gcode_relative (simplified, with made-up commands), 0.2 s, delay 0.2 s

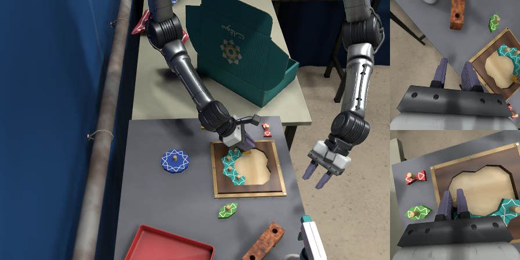R 292 47 53, 5 67 -74, 100 -7 1, 12. L 484 201 123, 42 -48 -77, -75 -66 0, 32. Base. Camera 1063 -152 997, -66 2 -75, 3 100 0

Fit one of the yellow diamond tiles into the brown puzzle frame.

T1 G91 G1 X-1.1 Y-1.4 Z-4.7 A0.0 B0.0 C0.0 S0.4
